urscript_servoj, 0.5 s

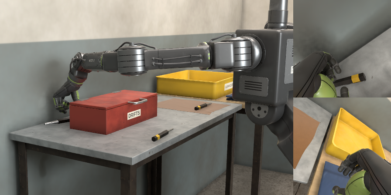R joints 65 101 -52 126 -95 66 -151, 375 -406 166, 0 0 -100, 100 0 0, 32, tips 15 23 124, 21 70 126, 4 70 125, -12 71 122, -27 73 109. L joints 84 54 -90 64 74 -57 31, 617 437 27, -10 -4 -99, -96 -26 11, 19, tips 17 -23 106, 17 -70 108, 7 -44 74, -10 -40 65, -21 -39 59. Torso joints 325. Base. Camera -714 1367 383, 69 -70 -18, -71 -71 1
servoj([1.1401, 1.7685, -0.9025, 2.1904, -1.6607, 1.1465, -2.6326]) # right
rq_move(170) # right
set_thumb([0.015, 0.023, 0.124]) # right
set_index([0.021, 0.070, 0.126]) # right
set_middle([0.004, 0.070, 0.125]) # right
set_ring([-0.012, 0.071, 0.122]) # right
set_little([-0.027, 0.073, 0.109]) # right
servoj([1.4687, 0.9440, -1.5729, 1.1234, 1.2927, -0.9866, 0.5379]) # left
rq_move(204) # left
set_thumb([0.017, -0.023, 0.106]) # left
set_index([0.017, -0.070, 0.108]) # left
set_middle([0.007, -0.044, 0.074]) # left
set_ring([-0.010, -0.040, 0.065]) # left
set_little([-0.021, -0.039, 0.059]) # left
set_torso([0.325])
set_base([0.000, 0.000, 0.0000])

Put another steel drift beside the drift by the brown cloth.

set_thumb([0.015, 0.023, 0.125]) # right
servoj([1.4163, 0.9611, -1.4876, 1.0289, 1.5001, -0.9130, 0.0305]) # left
rq_move(210) # left
set_thumb([0.017, -0.024, 0.106]) # left
set_middle([0.007, -0.043, 0.074]) # left
set_ring([-0.010, -0.040, 0.066]) # left
set_little([-0.021, -0.039, 0.060]) # left
